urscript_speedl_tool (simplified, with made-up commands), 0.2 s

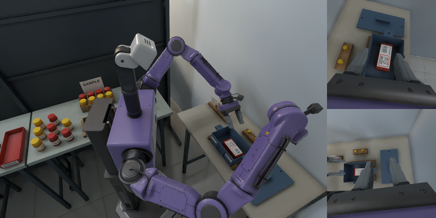R 435 536 390, 54 79 30, 49 0 -87, 38. L 369 752 627, 33 66 -68, -90 0 -43, 60. Base. Camera 934, -2 70 71, 100 3 0

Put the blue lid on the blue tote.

right: speedl(in_tool([-0.016, 0.052, 0.223, -0.07, 0.16, 0.05]), a=5)
right: rq_move(152)
left: speedl(in_tool([0.009, -0.054, -0.179, 0.01, -0.01, 0.00]), a=5)
left: rq_move(97)
set_base([0.000, 0.000, 0.00])
